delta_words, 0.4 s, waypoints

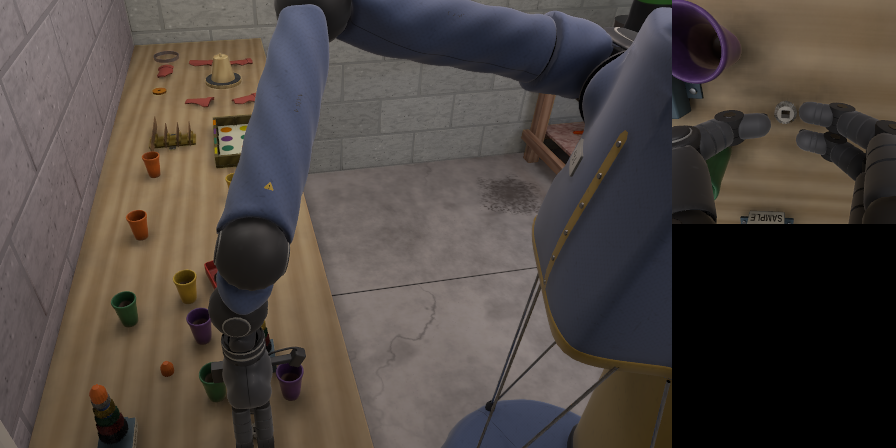R -124 782 504, 0 100 1, 19 1 -98, 25, tips 0 -24 158, 15 23 160, -15 23 160. Camera 1556, 0 60 80, 100 -1 0

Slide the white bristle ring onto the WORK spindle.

R down 26 open 1t500500500i500500500m500500500
